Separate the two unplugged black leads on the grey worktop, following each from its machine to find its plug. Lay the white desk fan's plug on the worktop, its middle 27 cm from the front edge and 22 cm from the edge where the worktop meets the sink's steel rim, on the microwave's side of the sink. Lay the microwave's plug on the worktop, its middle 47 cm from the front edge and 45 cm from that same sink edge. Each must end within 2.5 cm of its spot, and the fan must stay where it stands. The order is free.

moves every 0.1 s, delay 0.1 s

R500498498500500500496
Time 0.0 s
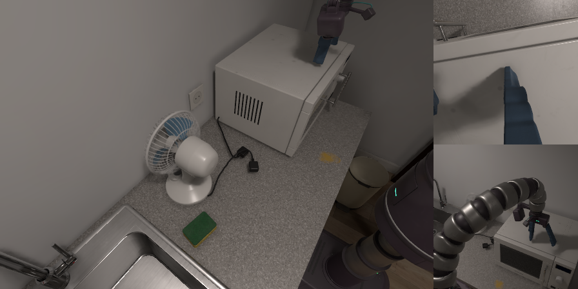C549 R592610444500600499441500419116e626504404

R495497493501500501500
R488494484503500503491
R479489473505499505500
R471484464507499508494
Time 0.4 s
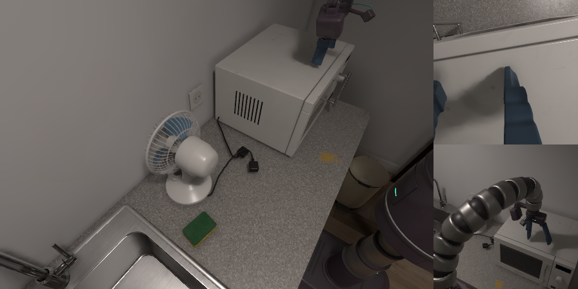C549 R588609440498600502442501419105e626503402

R466484459507499509500
R464483458507499509493
R464483459507499509500
R465483458506498510493
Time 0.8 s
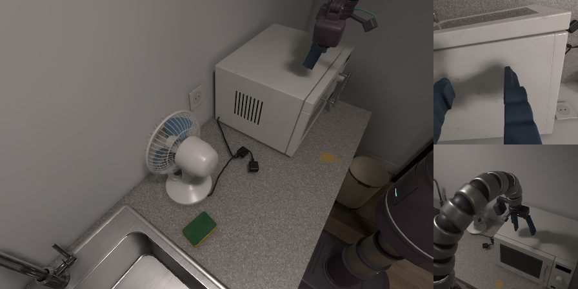C549 R574602423487598514443504418092e626494386

R465484458506498510500
R464486458507498510494
R465490457507498510500
R465495456507498510495
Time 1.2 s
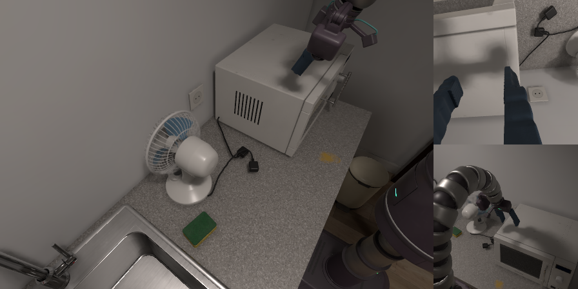C549 R559597405474593525444507418079e622488366

R466503456506498510500
R468511457506498510497
R473522461506498508500
R479532466506497507500
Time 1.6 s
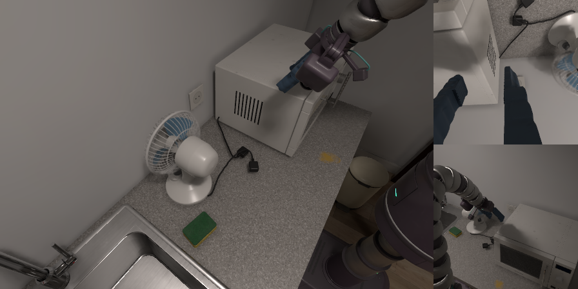C549 R545601387462586535444509418071e614490343

R485540473505497506500
R493549479503498504500
R495550483502498504500
R497551485502498503500
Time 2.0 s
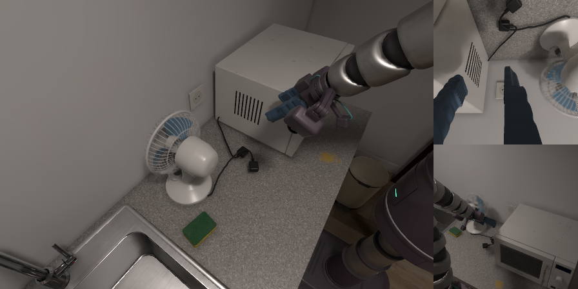C549 R538620377456580540445511417071e601506323

R498551486502499504500
R497552486501501505500
R497552486501503506500
R496552486501504507500
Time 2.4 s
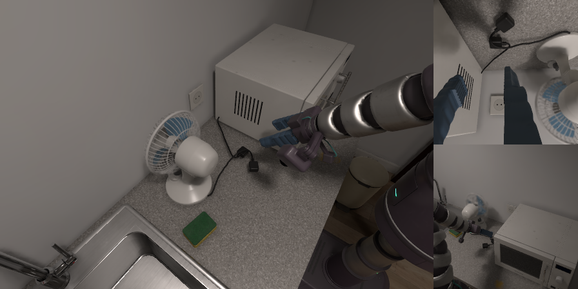C549 R537642372452576544443511418071e590531308

R495551487501505509500
R494549488501507510500e501572469
R495543489500507510500e504558479
R497533490499506508500e506543487
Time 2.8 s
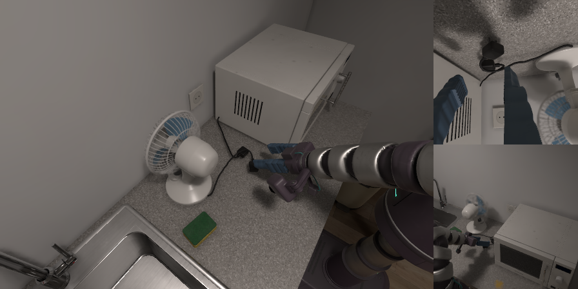C549 R533663367446567551435505424071e589562292

R499521493499504505500e504525494
R502510497e501510499
R501502498e498499501
Re497498502
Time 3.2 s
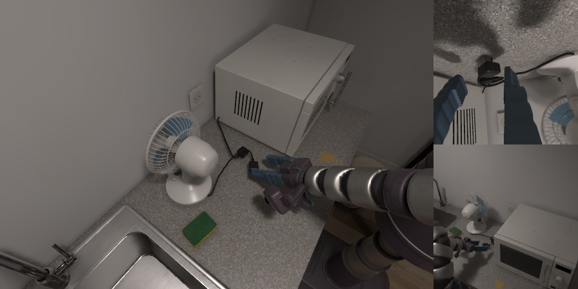C549 R532671365444564553431500428071e592576288

hold
R499500501
R496502505
R493506509e486501517
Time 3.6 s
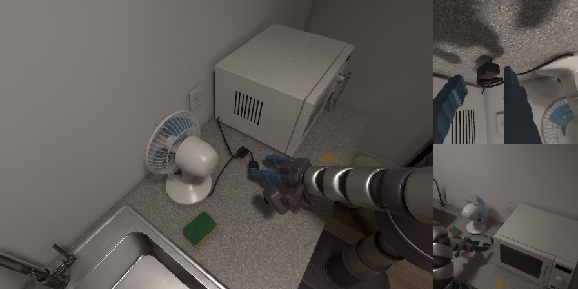C549 R532672365445564553431500428071e591576289

R489509513e476498526
R488509514e474499529
R490507511e480499524
R495504507500499500488e486500517
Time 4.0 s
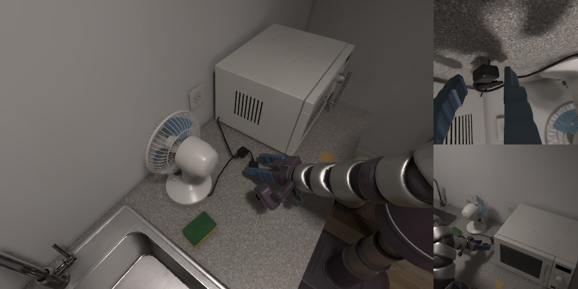C549 R527676371445564554431501428071e583575298

R500500505e492499510
R502498504e496499506
R503498502499500501500e499501503
R502498500e501500500
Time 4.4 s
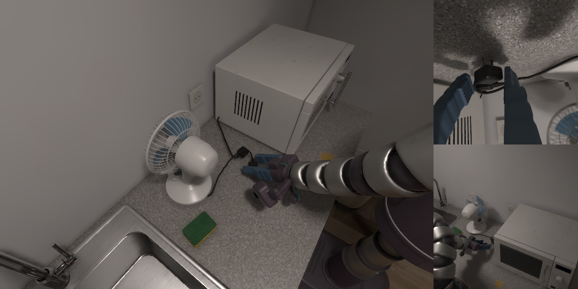C549 R526677373445564553431501427059e578575303

Re500500500
R501498500500500500464
hold
hold
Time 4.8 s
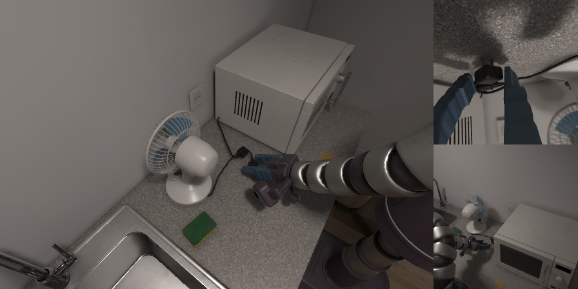C549 R526677373445564553431500427053e579575303

hold
hold
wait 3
R502497500
R503497500
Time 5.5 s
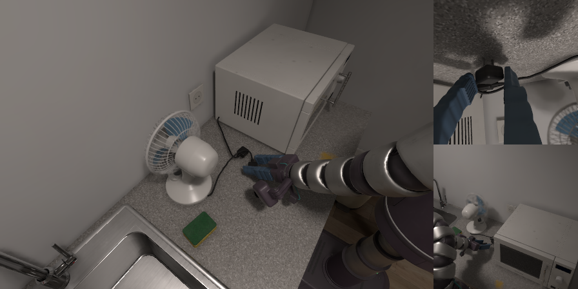C549 R526677373445564553431500427052e579575303

hold
hold
R500492499
R496488497500501500500
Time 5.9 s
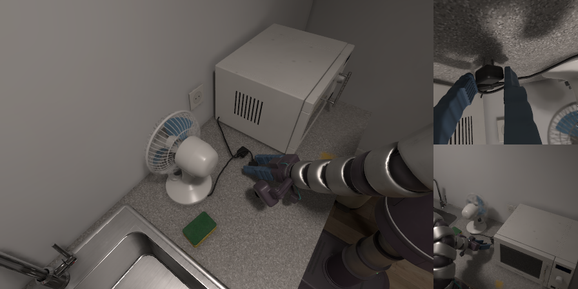C549 R527677373445564553431500427052e579575303

R483489492498503501500
R470493485496504501500
R464494481495505501500
R462495480495504502500
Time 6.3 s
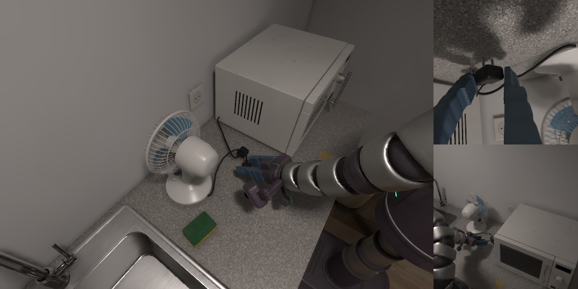C549 R517673368448566554427498432052e575569304

R462495481496504502500
R460493480495504503500
R464493477494506503500
R468493474494507503500
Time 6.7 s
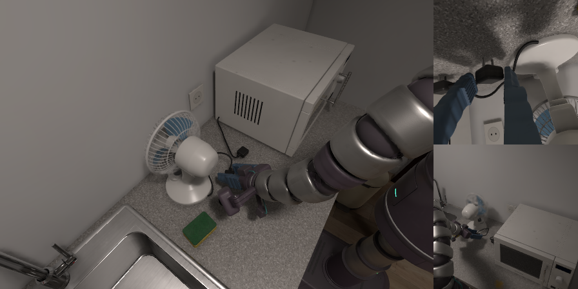C549 R501672359451569554421492439052e562563310

R473494469493508504500
R479494465492510504500
R492494461492511505500
R506495460492511505500
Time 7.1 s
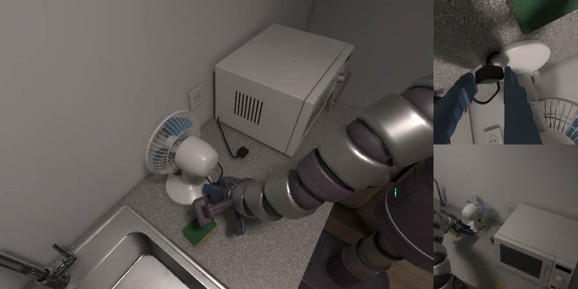C549 R490671346457573553413483454052e556563306

R521497463492511504500
R529498468492511503500
R535498474494509502500
R538498478495508501500
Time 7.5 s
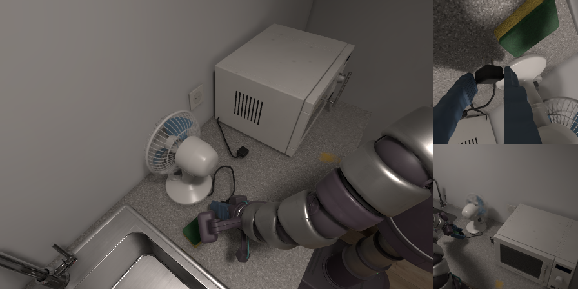C549 R499670330461576551408472471052e560560294

R541499482495508500500
R542500483496507500500
R542499482496507500500
R541499483496507501500e519492479
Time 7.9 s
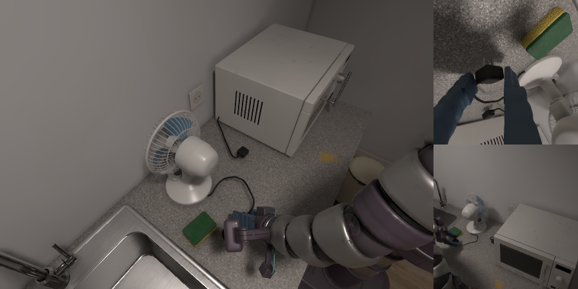C549 R516670322464579550407469482052e567554287

R533499487497505500500
R523500491498504499500
R512499495
hold
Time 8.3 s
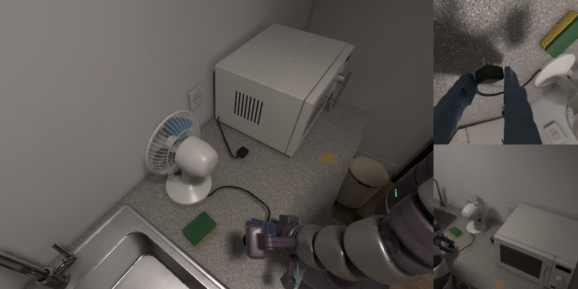C549 R528671317466580549406467490052e574551280

hold
hold
R495496494501501500500
R487495488502503500500
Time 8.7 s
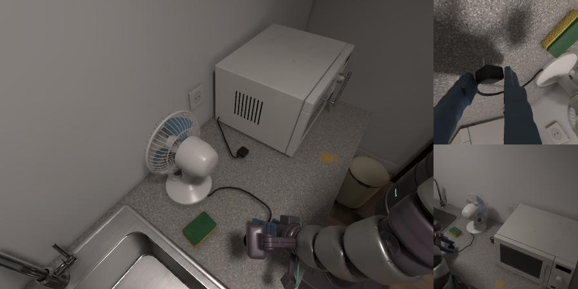C549 R527670316467580550406468490052e574551279

R479495482503504499500
R476495479504505499500
R474494477505505500500
R474493477505504501500
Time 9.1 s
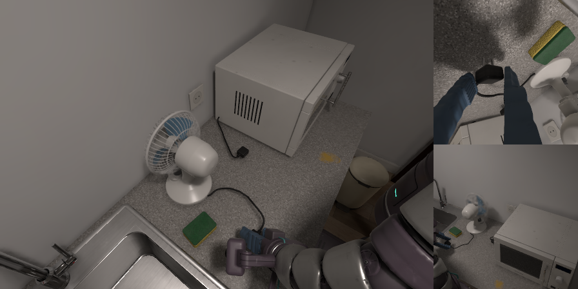C549 R518669308474579555404471496052e569555276

R480496481504503501500
R487496487503502501500
R494497493
hold
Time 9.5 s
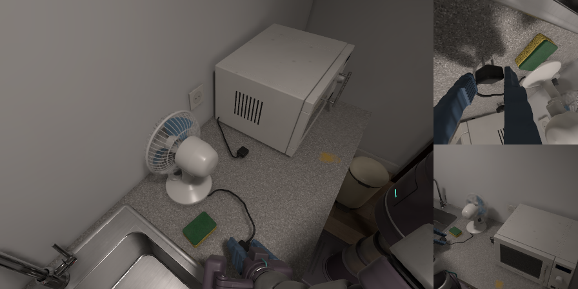C549 R509668302477576560404471500052e567564267

R502499500
hold
R502499502
R501500510501501499500
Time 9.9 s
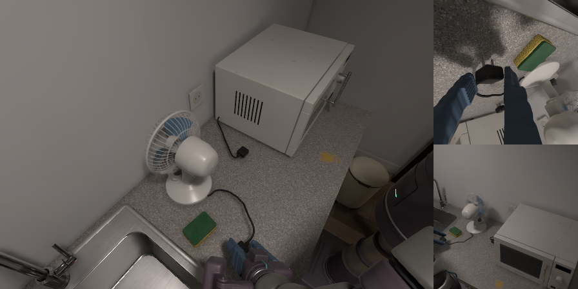C549 R509668301476576560404471499052e567564266

R501501521501502498500
R501502532501504497500
R501503540502504496500
R500504544503504496500
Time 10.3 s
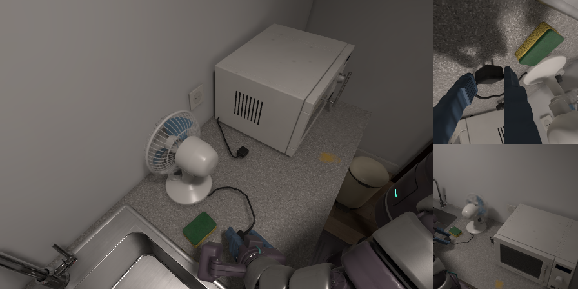C549 R509669312482576562403475503052e564566271

R500504544503505496500
R500503543502505496500
R500503543503504497500
R501505540503503497500
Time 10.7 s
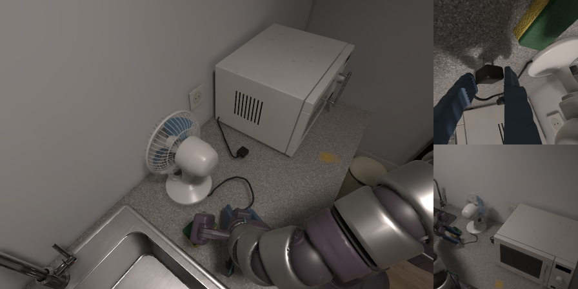C549 R509672331492575566402481509052e558570282

R502507533502503497500
R501507520
R500505506
R501501499
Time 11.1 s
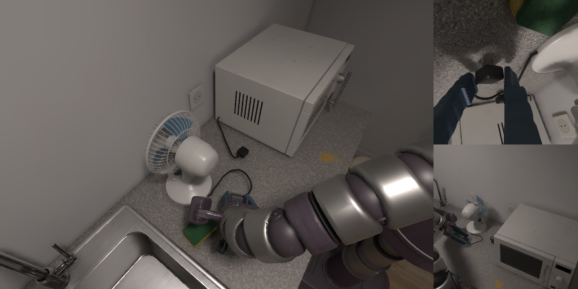C549 R509676343497574568402485512052e554576290

R501499499500499500516
R497498501
R495497501
R497498500
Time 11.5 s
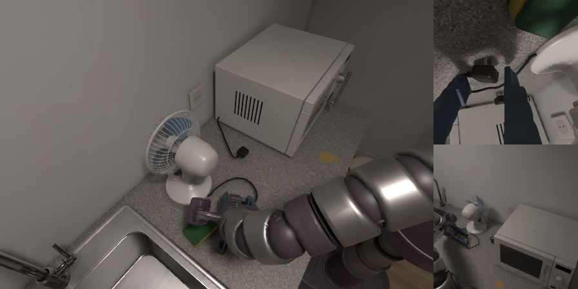C549 R507676343497573568402485512068e554577290

R500498500
hold
hold
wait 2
R501491497
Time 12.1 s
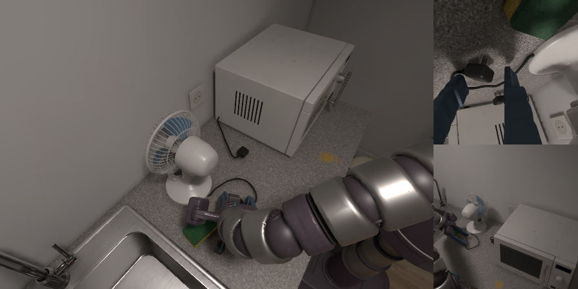C549 R507676343496574568402485511068e553578290

R501483494
R502474491
R504469494501498501500
R506474509502493502500e512472504
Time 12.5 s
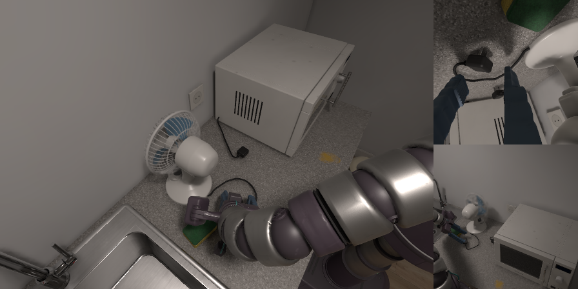C549 R507668340495573568402484510068e554572289

R508481523503487502497e517473516
R512491531503485502500e519480529
R511496532502485502496e518485539
R511499532502484502500e513488547
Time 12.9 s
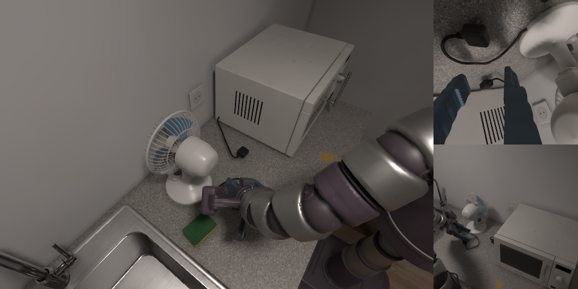C549 R511663351477570567403480487064e563558301

R510499534502483502500
R509499536502483501500
R511500538503484499500
R510501539503484497500
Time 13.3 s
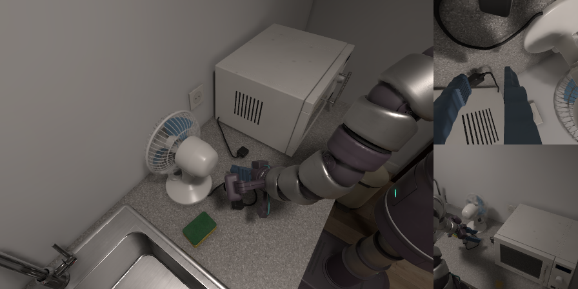C549 R514663363460568561409478464064e566555318

R510504541503485494497
R510505541505486491500
R509506538506489489500
R507505530505492490500
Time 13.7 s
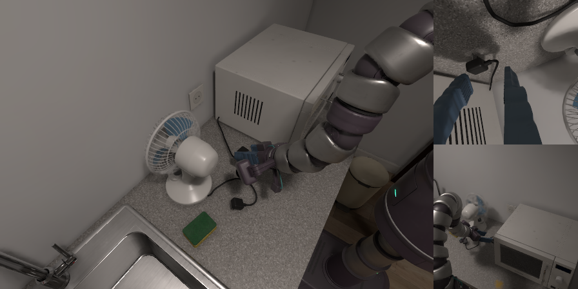C549 R518666379453569555418489443061e570554339

R505503522503495492500
R504500512502497495500e499500511
hold
R501498501
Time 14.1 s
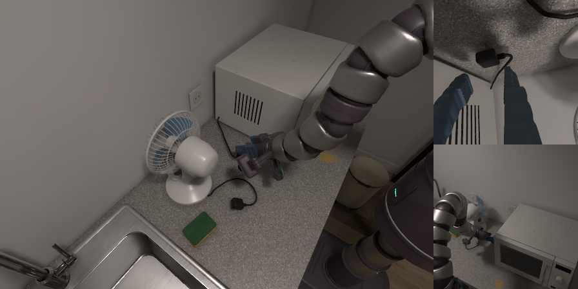C549 R520667387456571555422501437061e569554346

hold
hold
R499502503
R496507506
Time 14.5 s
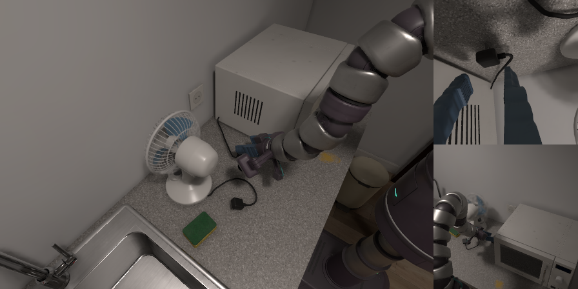C549 R519668387456571555422500437061e569555346

R494513510
R492517513
R494516512
R496511508500500501490
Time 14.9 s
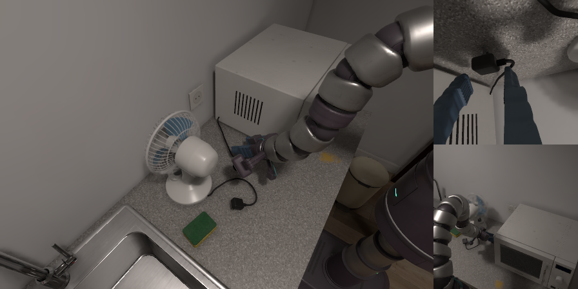C549 R516675392456571556422501438061e566561348

R499504504
R503500502
R504499502
hold
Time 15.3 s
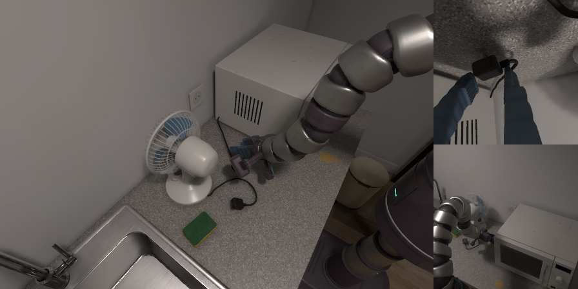C549 R515677394456570556422500438051e565564349

hold
R501498500499500500471
hold
R502498500500500500500
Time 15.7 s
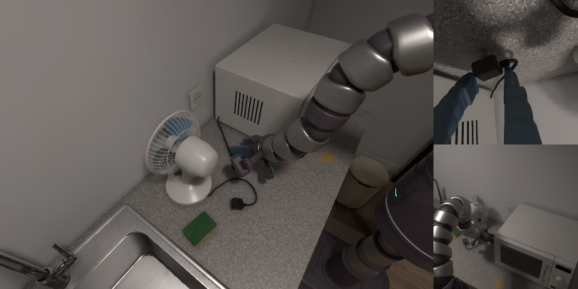C549 R515677394456571555422500438041e566564350

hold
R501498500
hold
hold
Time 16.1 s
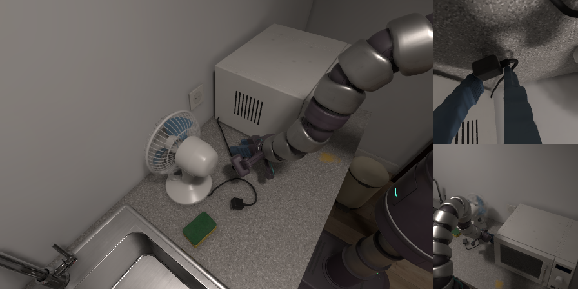C549 R515677394456571555422500438040e566564350

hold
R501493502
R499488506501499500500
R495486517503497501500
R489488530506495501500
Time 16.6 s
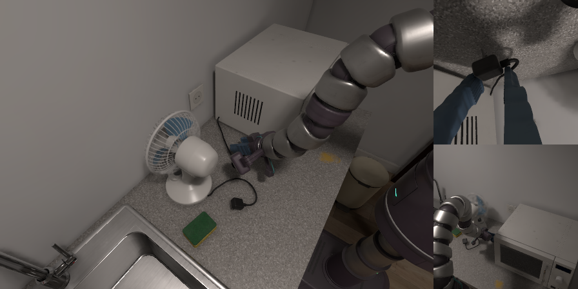C549 R515674396455570556423501437041e566562351

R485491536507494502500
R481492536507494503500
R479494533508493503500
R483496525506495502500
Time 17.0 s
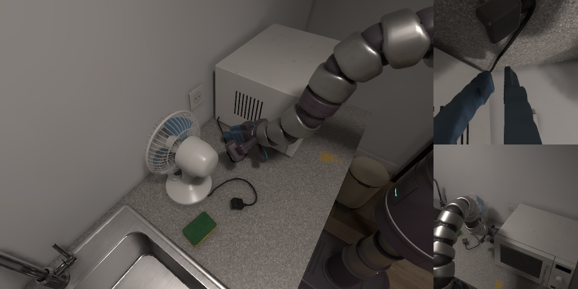C549 R507671411449563558428505431022e566564359

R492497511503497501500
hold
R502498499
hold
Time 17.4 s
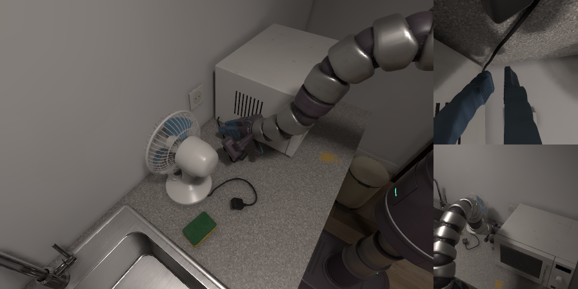C549 R503671416446560559431508428022e565567363

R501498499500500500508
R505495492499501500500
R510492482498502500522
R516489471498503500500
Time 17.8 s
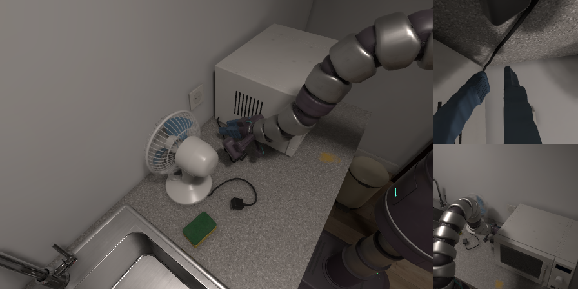C549 R504670413446561559430507429033e565566362

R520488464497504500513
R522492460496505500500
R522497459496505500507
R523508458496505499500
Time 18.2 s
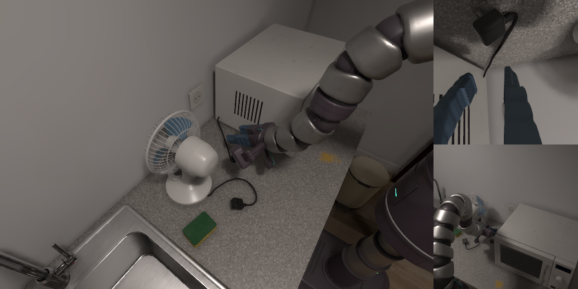C549 R512666397449563558426503432056e567559352

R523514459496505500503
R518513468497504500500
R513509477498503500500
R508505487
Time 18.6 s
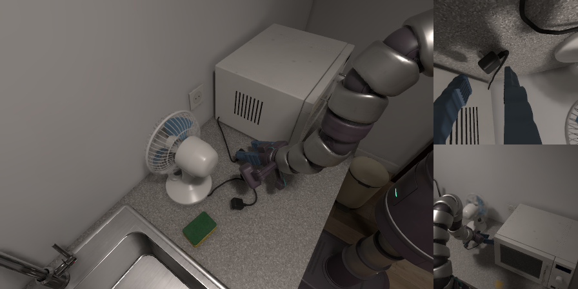C549 R521671382452566558423500437063e567560339

R505502496
R503500500
Re502500504
hold
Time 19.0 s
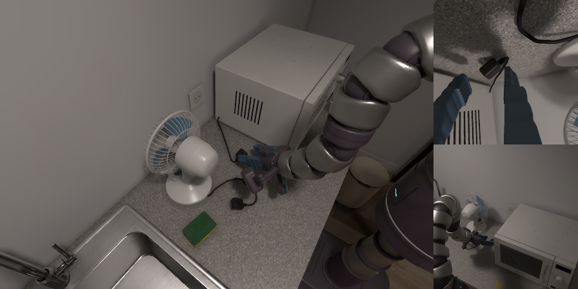C549 R522672380453567558422500437063e567561336

hold
R498502504
R495507509
R492512514
